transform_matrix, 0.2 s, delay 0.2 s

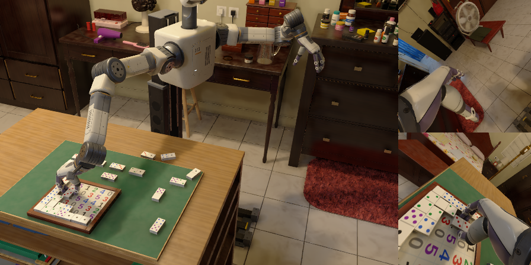R 152 -833 861, -6 -2 -100, -95 -29 6, 29, tips 14 23 124, 24 67 125, 6 68 125, -10 43 56, -22 42 51. L 569 214 1110, 0 0 -100, -100 0 0, 96, tips 15 12 123, 21 -106 124, 4 -106 125, -13 -107 122, -28 -104 102. Base. Camera 1151 -1399 1814, -50 67 -55, 80 60 2
right matrix: 0.292 -0.954 -0.062 0.152 -0.956 -0.292 -0.018 -0.833 -0.001 0.065 -0.998 0.861; gripper: 0.029; thumb: 0.014 0.023 0.124; index: 0.024 0.067 0.125; middle: 0.006 0.068 0.125; ring: -0.010 0.043 0.056; little: -0.022 0.042 0.051
left matrix: 0.000 -1.000 0.000 0.569 -1.000 0.000 0.000 0.214 0.000 0.000 -1.000 1.110; gripper: 0.096; thumb: 0.015 0.012 0.123; index: 0.021 -0.106 0.124; middle: 0.004 -0.106 0.125; ring: -0.013 -0.107 0.122; little: -0.028 -0.104 0.102
base: 0.000 0.000 0.000

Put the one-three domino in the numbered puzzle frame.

right matrix: 0.293 -0.928 -0.231 0.135 -0.956 -0.284 -0.072 -0.839 0.001 0.242 -0.970 0.867; gripper: 0.043; thumb: 0.015 0.018 0.124; index: 0.024 0.076 0.125; middle: 0.006 0.075 0.125; ring: -0.010 0.041 0.062; little: -0.022 0.039 0.058
